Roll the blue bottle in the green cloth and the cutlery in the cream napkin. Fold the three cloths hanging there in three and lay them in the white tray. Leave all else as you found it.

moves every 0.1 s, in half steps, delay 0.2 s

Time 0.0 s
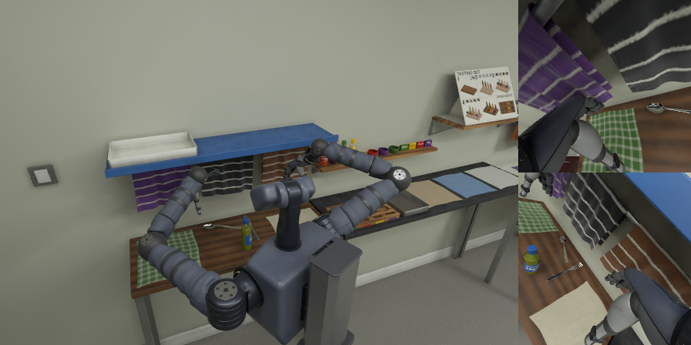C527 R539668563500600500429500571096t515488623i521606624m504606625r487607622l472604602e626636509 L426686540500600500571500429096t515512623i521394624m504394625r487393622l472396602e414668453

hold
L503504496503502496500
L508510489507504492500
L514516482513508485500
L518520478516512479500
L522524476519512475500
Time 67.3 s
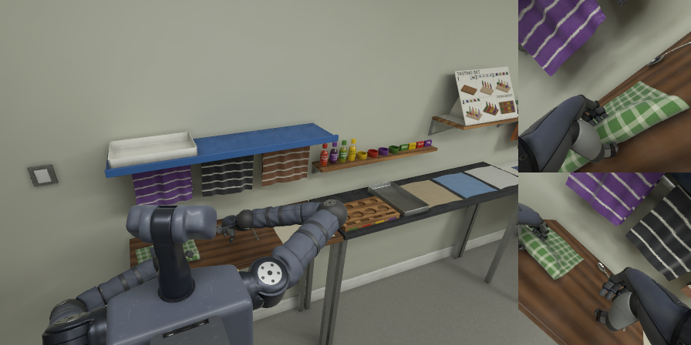C527 R467709517489598518449479583024t515527624i521566625m504566625r487567622l473569609e560645466 L401731510485591539533542416045t515485625i521425626m504426626r487427621l472426609e357701414

Lt500482498i500507498m500504498l500502500
Lt501474496i499511497m500506498
Lr501504499
hold
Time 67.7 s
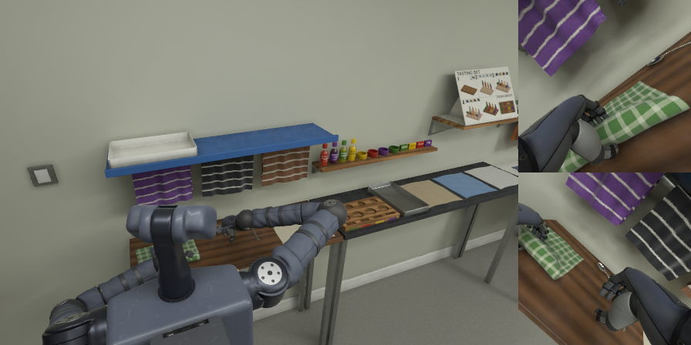C527 R467709517489598518449479583024t515527624i521566625m504566625r487567622l473569609e560645466 L401731510485591539533542416045t516487624i521427626m504428625r487429622l472431609e357701414

hold
hold
L497498499495500498500
L499494498488500495500
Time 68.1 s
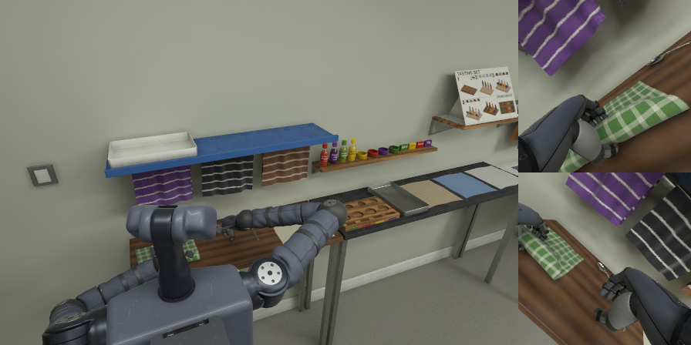C527 R467709517489598518449479583024t515527624i521566625m504566625r487567622l473569609e560645466 L401731510485591539533542416044t516486625i520427625m504427625r487429622l472431609e357701414

L499490498480498492500
L501486497478500491500
L502484495475500490500
L502488495473500491500t500478495i500513497m501507498l500501500
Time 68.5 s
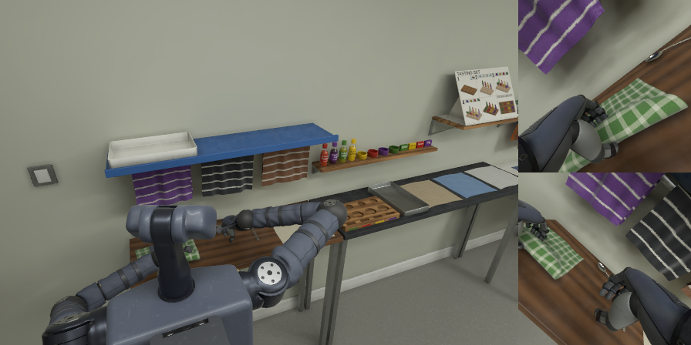C527 R467709517489598518449479583024t515527624i521566625m504566625r487567622l473569609e560645466 L401730509489595529535531412043t516485625i520427625m504428625r488431622l472431609e357699415

L502494495473500491500t500487497i500511498m501506499l500502500
L502498495474500488500t500496500i501506500m500504500l500503500
L502502495474500488500t500502501l500503500
L502504495472500489500t500502501i500503501m500502501l500503500
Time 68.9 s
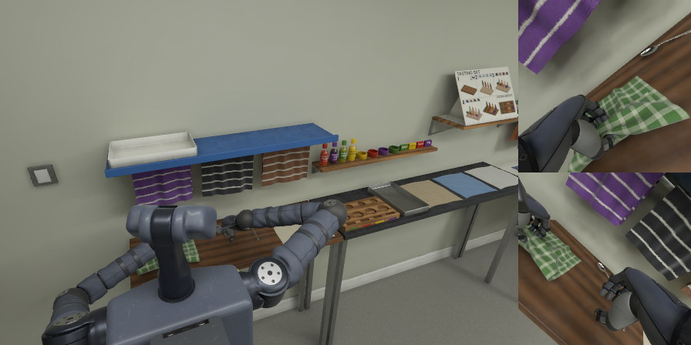C527 R467708517489598518449479583024t515527624i521566625m504566625r487567622l473569609e560645466 L402726507496599511537512408021t516469622i520434624m504432624r488433621l472432609e359695419

L502502495472500489500t500498500i500504500m500504500l500503500
L501502493473500491500l500503500
L501500493473500491500t500495499i500504499m500504499l500503500e512480519
L504500494473500491500t500494499i500505499m500504499
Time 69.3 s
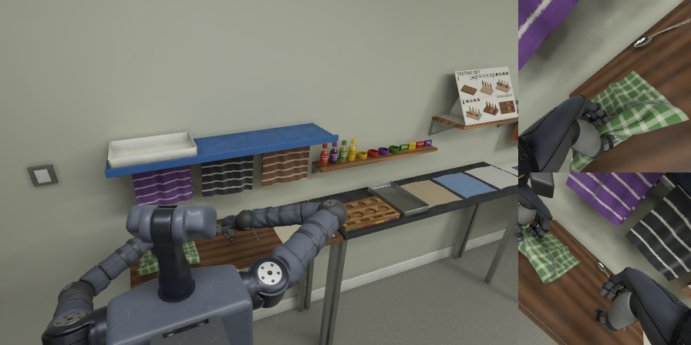C527 R467709517489598518449479583024t515527624i521566625m504566625r487567622l473569609e560645466 L402726506504600492537491407022t516472624i521436625m504434625r488433621l472436609e361692423

L502500495475500490500t500494498i500505499l500502500
L502500495474500488500t500494499m500503500l500502500
L502502495475500490500t500494499i500504500m500503500
L502500495475500490500t500495499i500503500m500503500l500502500
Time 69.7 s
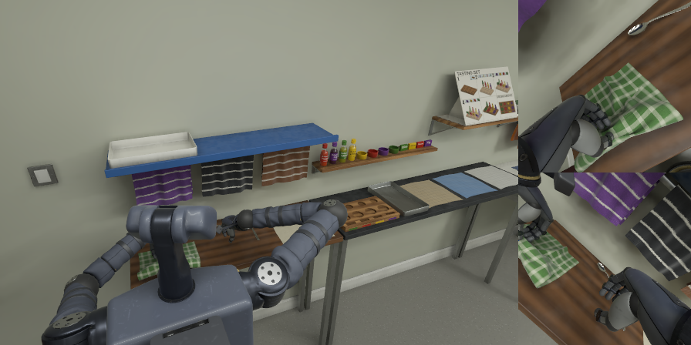C527 R467709517489598518449479583024t515527624i521566625m504566625r487567622l473569609e560645466 L403726504510596475535473411013t516466623i521440624m504438624r488433621l472439609e364688427

L501500493475500490500t501494498i500504499m500504499l500502500
L503502492475500490500t501494498i500505498m500504499r500501500l500503500
L503504492475500490500t501494498
L504504494475500490500t500494498i499504499m500502500l501502500
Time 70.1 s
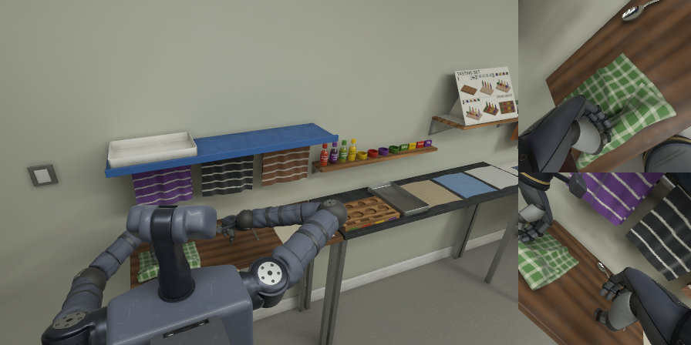C527 R467709517489598518449479583024t515527624i521566625m504566625r487567622l473569609e560645466 L404726501518587454532450419000t516459621i521445623m504443624r488433621l472442609e369685431

L502506495475500490500t500494498i499505499m500502500r500501500
L501508497478500491500t499507504i500498502m500501502r500504501l500506500e530472521
L500510500486500494500t499506504i501499502m500501502e522476518
L498508501t500504503i501499502m500502502r500504500l500506500
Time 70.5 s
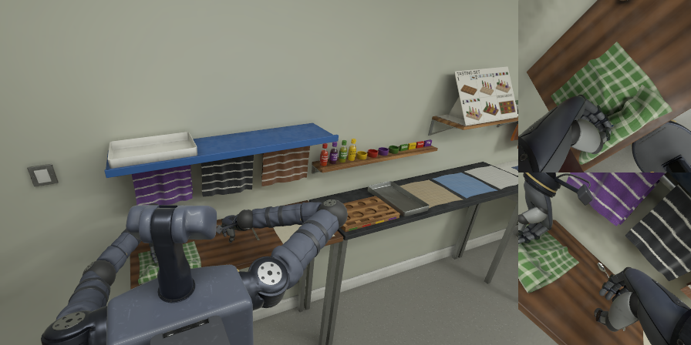C527 R467709517489598518449479583024t515527624i521566625m504566625r487567622l473569609e560645466 L405726500525575438527434430000t515457620i520447623m504446623r488434621l473444609e376681435

Lt500498501i500500502m500503501r500506500
Lt500496500i500502501m500504500
L500500500500500500500t500495500i500503500m500505500r500505500
Lt500495500i500504499m500504500r500506500
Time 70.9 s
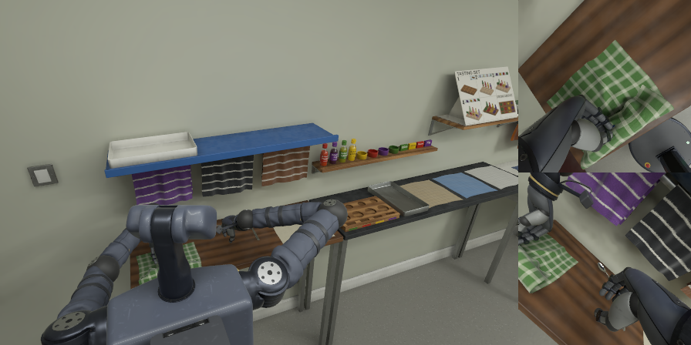C527 R467709517489598518449479583024t515527624i521566625m504566625r487567622l473569609e560645466 L405727500526572435526430433000t515461624i521449625m504449625r488441622l472451610e379678437

L500494500503500501500t500494500i500504499r500506500
L499482503508500503500t500493500r500506500
L496468506514500506500t501493498i499502499m500502499r500507500
L497462504522500509500t502486495i499508497m500505498
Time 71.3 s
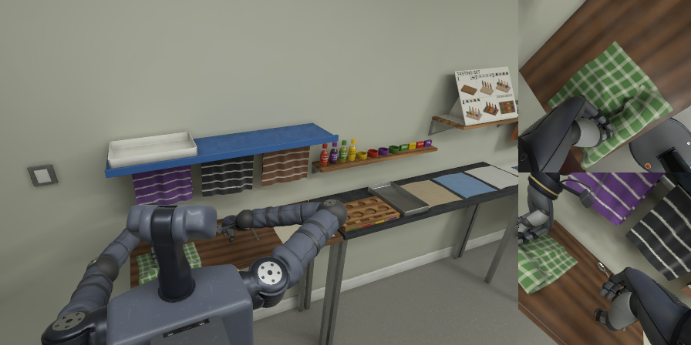C527 R467709517489598518449479583024t515527624i521566625m504566625r487567622l473569609e560645466 L405726500526573436526431432000t515460626i521450626m504452626r488447622l472451609e378678437

L500464500529500513500t502477491i498513495m501507497
L501472493531500514500t500499499i500501499m500498499r500497499l500496500
L505482487530500512500
L506488481530500512500
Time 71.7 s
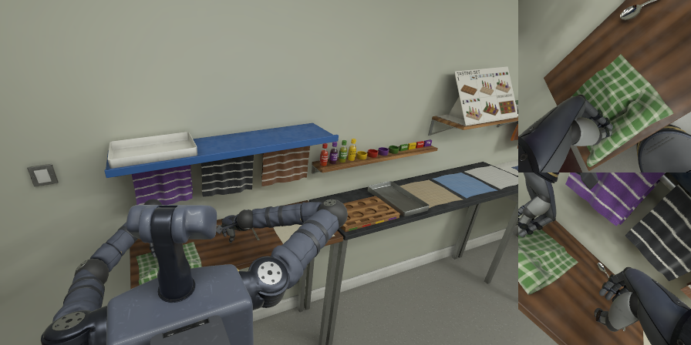C527 R467709517489598518449479583024t515527624i521566625m504566625r487567622l473569609e560645466 L404719501519585451531447421000t514457625i521449626m504453626r488453622l472451609e371679434

L509488478530500512500t501495499i500501500
L510490475530500512500
L512494474529500513500t501495499
L512496474529500513500i500501500e472512476
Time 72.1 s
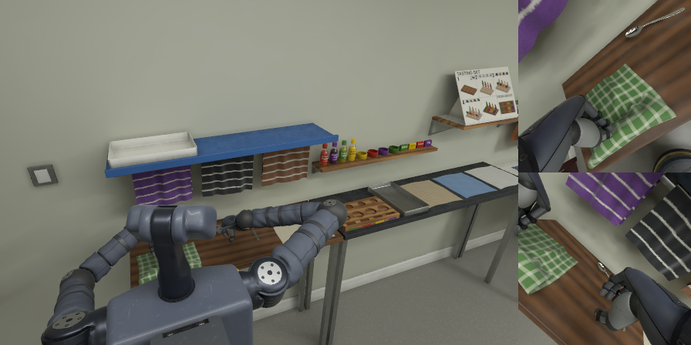C527 R467709517489598518449479583024t515527624i521566625m504566625r487567622l473569609e560645466 L405717498511596473535470411000t514460625i521450625m504450625r488449621l472447609e362683427

L512498474530500512500t501497499e475510477
L511502472530500512500
L510506471530500512500
L511512468530500512500t501496499
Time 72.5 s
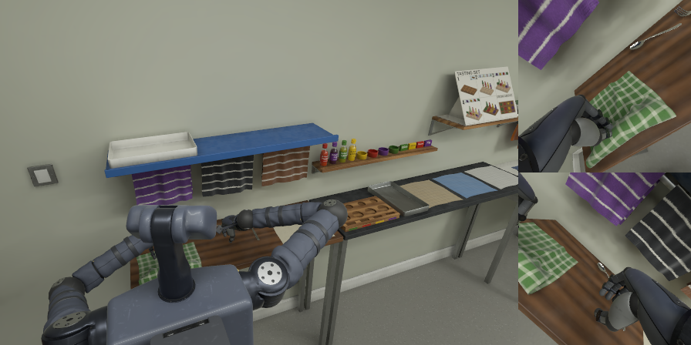C527 R467709517489598518449479583024t515527624i521566625m504566625r487567622l473569609e560645466 L407716494503600493537492407000t514458625i521449626m504450625r488449621l472447609e356686422

L515516466530500512500
L515520466530500512500
L515522463529500514500
L515526462529500514500t501497499
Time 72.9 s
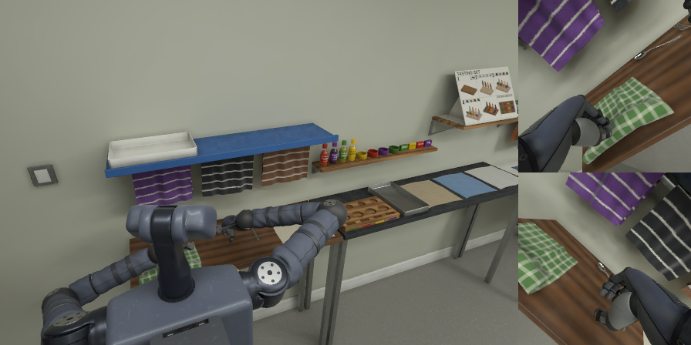C527 R467709517489598518449479583024t515527624i521566625m504566625r487567622l473569609e560645466 L410719487493598519536521409000t514458625i521449626m504450625r488449621l472447609e353692416

L515526463528500511500e499524480
L513522471521500507500
L506514481514500506500
L503506492t501496499
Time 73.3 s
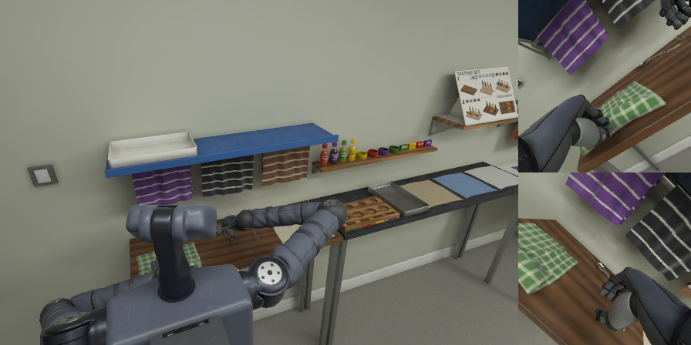C527 R467708517489598518449479583024t515527624i521566625m504566625r487567622l473569609e560645466 L413724480485590540533543416000t514458625i521449626m504450625r488449621l472447609e352698411

hold
hold
hold
Lt503495499m501500500
Lt523488495i502472503m499484506r499493503l500499500
